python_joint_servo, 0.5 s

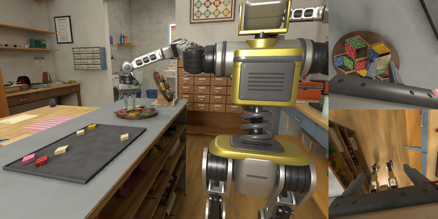R joints 128 28 -101 98 -56 94 -113, 394 -89 295, 0 0 -100, 0 -100 0, 110. L joints 103 20 105 93 77 71 109, 250 605 69, 0 0 -100, -61 79 0, 29. Torso joints 418. Base. Camera -755 106 313, 93 28 -24, 29 -96 -1
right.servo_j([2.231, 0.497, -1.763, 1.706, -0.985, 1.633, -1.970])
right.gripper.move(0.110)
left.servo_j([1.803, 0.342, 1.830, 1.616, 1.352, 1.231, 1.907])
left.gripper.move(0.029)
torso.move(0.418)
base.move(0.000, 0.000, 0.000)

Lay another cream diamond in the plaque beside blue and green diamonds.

left.servo_j([1.792, 0.352, 1.845, 1.609, 1.364, 1.218, 1.895])
left.gripper.move(0.020)
